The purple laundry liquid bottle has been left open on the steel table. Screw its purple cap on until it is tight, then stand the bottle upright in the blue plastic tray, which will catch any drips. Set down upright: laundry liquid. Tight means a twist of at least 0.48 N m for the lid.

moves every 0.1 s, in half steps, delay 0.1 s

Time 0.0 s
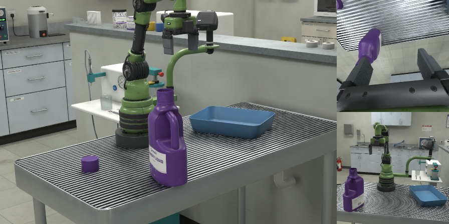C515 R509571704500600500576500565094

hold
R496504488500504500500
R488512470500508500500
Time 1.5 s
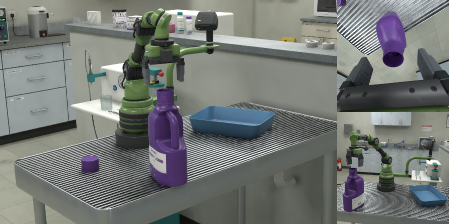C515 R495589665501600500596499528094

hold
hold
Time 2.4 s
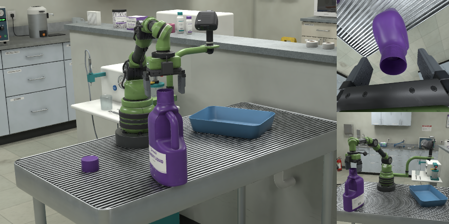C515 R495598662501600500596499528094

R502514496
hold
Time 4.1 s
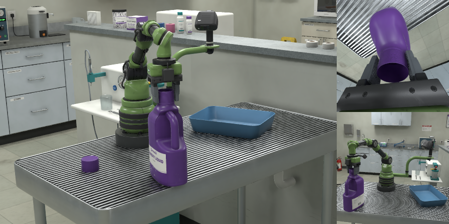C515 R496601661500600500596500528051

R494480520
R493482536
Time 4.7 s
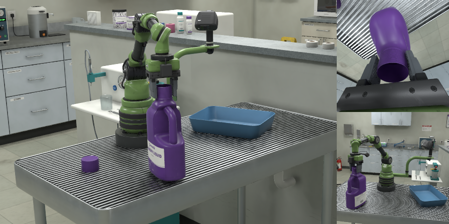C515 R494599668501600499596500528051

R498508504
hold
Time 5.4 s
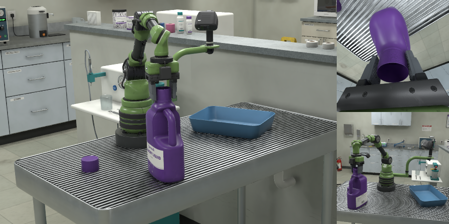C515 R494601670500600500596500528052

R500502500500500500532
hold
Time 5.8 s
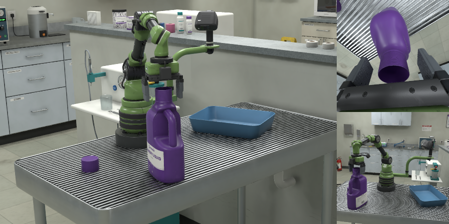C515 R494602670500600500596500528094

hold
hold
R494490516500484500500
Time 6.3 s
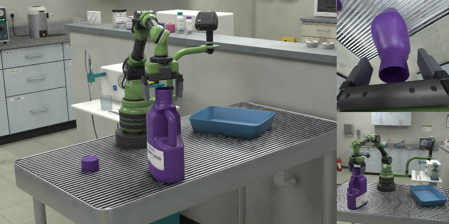C515 R493600672500600500594500535094

R447500577500450500500
R431520585500446500500
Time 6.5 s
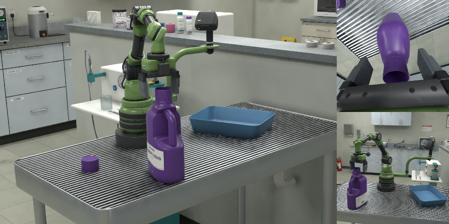C515 R489600678501600500587500549094

R423538579500444500500
R415556561502442502500
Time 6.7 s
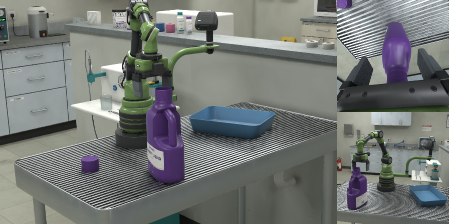C515 R484602684501600499580500559094

R409568539502442502500
R408576511502442502500
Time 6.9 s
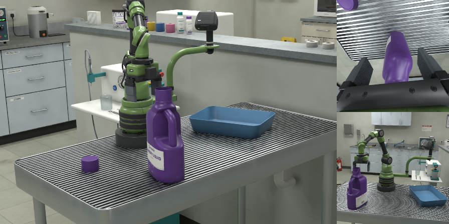C515 R476607689501600500569500573094

R410580489500442502500
R410582473500442502500
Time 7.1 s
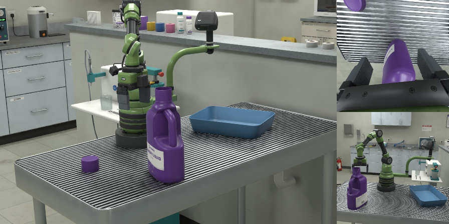C515 R466615689501600500551500586094

R409582465500444502500
R407580465500446500500
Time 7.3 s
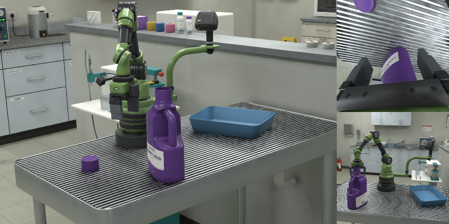C515 R459622687501600500535500594094

R408580471500446500500
R406580483498446502500
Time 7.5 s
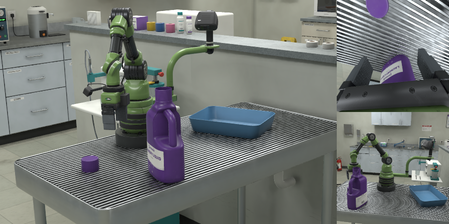C515 R451629684501600501520499598094

R406582495498446502500
R414578507498448502500
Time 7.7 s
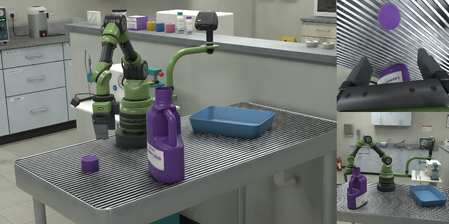C515 R444635683501600500507500600094

R428572513500452502500
R450562513500458502500
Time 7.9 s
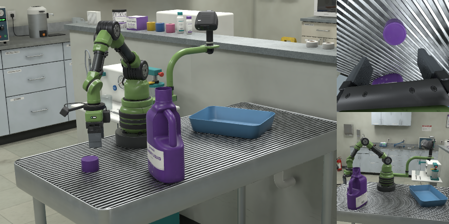C515 R436643684501600500488500599094

R468550510500466502500
R484532506500478500500
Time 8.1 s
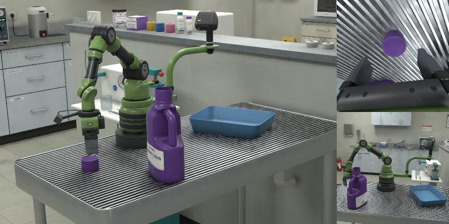C515 R433647685501600500479500598094

hold
hold
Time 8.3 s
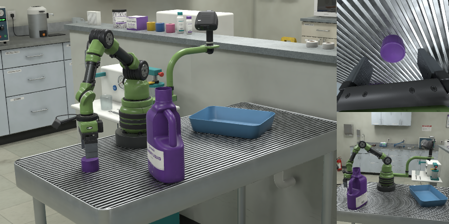C515 R432650686501600500472500596094

hold
hold
R500522500
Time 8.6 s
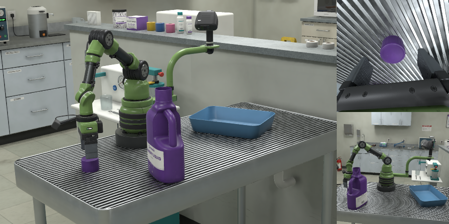C515 R432650686501600500472500596094

R500544500
R500558500
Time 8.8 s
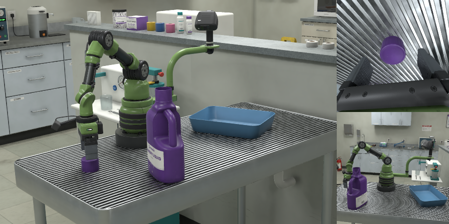C515 R432653686501600500472500596094

R500558500
R500546500
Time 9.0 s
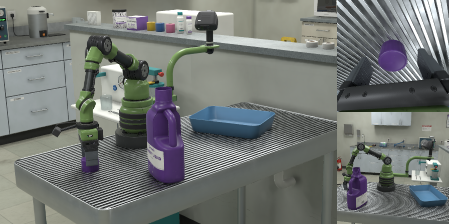C515 R432658686501600501472500596094

R500530500
R500514500
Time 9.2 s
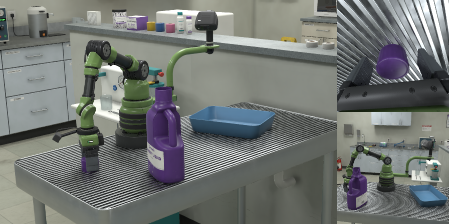C515 R432662686501600500472500596094

R500506500
hold
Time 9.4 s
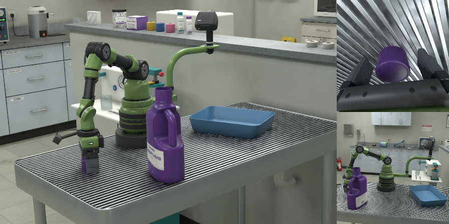C515 R432662686501600500472500596094

R500500500500500500460
R500500500500500500460
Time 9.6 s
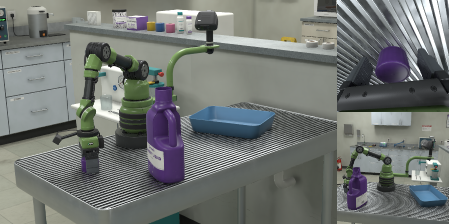C515 R432662686501600500472500596094

R500500500500500500460
R500500500500500500460
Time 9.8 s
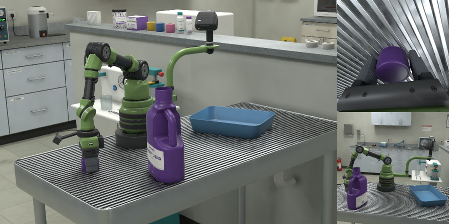C515 R432662686501600500472500596057

R500500500500500500490
R500500500500500500490
R500500500500500500490
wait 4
R504476500500496500500
R510452498500492500500
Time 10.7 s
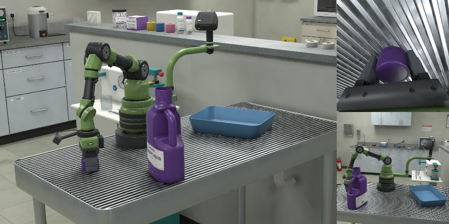C515 R432662686501600500472500596057

R522422492500486500500
R534406485500484500500
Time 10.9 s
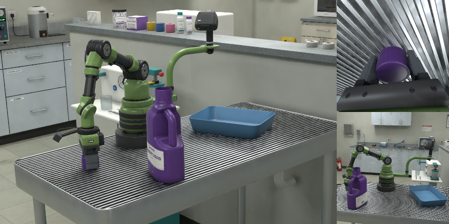C515 R432659686500600500470500596057

R546398481500482500500
R554396477500482500500
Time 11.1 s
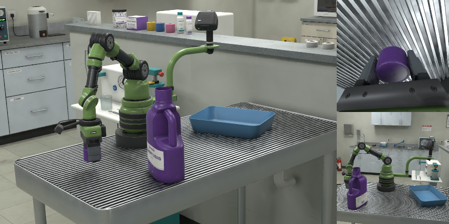C515 R435651684500600500466500594057

R558394475500482500500
R560394471500482500500
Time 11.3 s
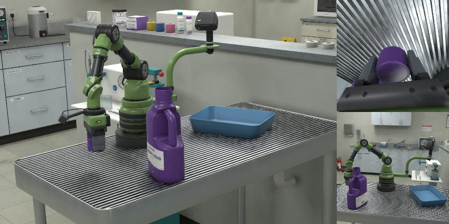C515 R439642683500600500461500592057

R558392471500482500500
R558392471500482498500
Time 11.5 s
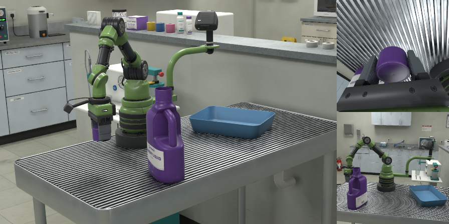C515 R444632680500600500456500590057

R558392473500482498500
R560394473500482498500
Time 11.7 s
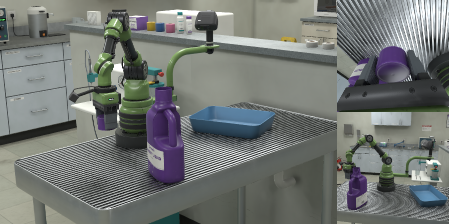C515 R449622678500600500451500587057

R562396473500482500500
R566396473500482500500
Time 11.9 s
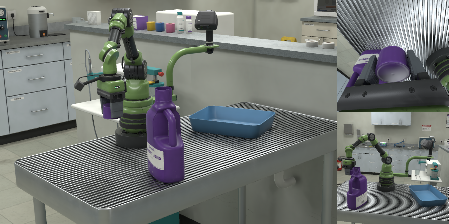C515 R456611675500600500445500583057

R572400477500480500500
R580408479500480498500
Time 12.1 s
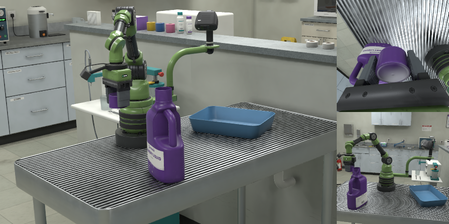C515 R462601672499600500440500580057

R590420483502480498500
R600432485502480498500
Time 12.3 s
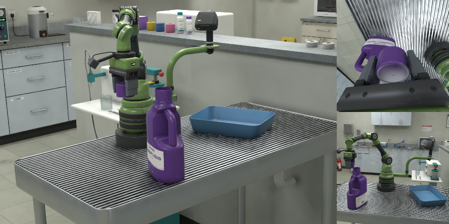C515 R469593671500600500435500576057

R604448490500480500500
R604464494500482500500
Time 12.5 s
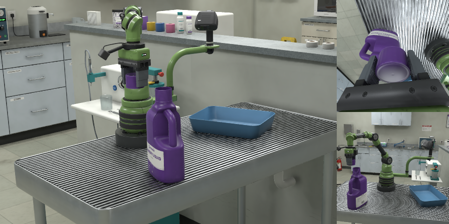C515 R477587669500600501431499572057

R592478497500484498500
R574490499500488498500
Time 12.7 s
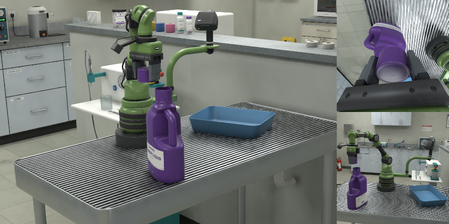C515 R486584669499600500427499568057

R546500499
R522506500
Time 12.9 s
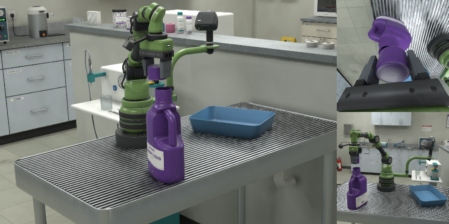C515 R491584669500600500425500566057

hold
hold
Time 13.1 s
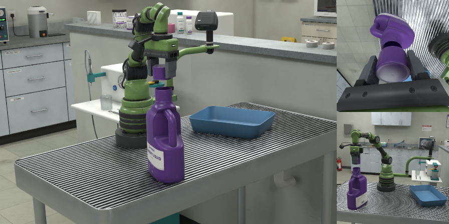C515 R494584669500600500424500565057

hold
hold
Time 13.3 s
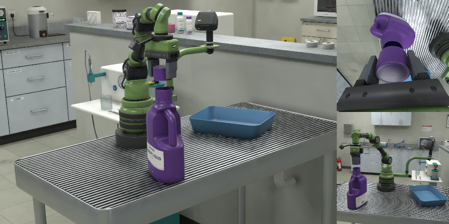C515 R494584669500600500424500565057

R500516500
R500530500
R500536498
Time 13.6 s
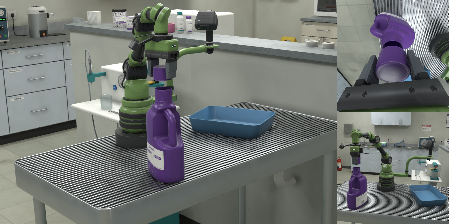C515 R494586669500600500424500565057

R500532500
R500526500
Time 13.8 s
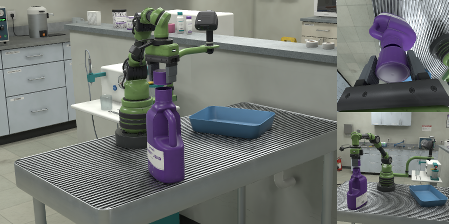C515 R494589669500600500424500565057

R500520500
R500512500
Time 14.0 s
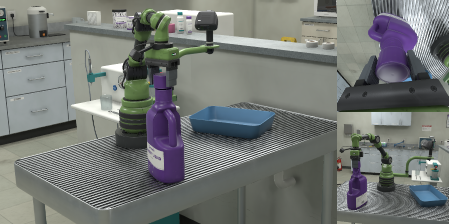C515 R494591669500600500424500565057

R500506500
hold
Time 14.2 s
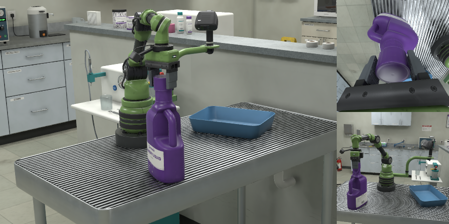C515 R494593669500600500424500565057

hold
R500516500
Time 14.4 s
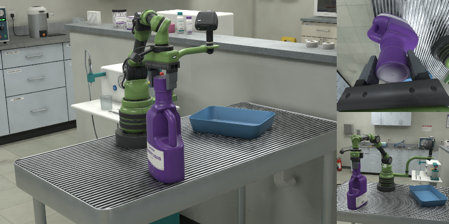C515 R494593669500600500424500565057

R500532500
R500544500
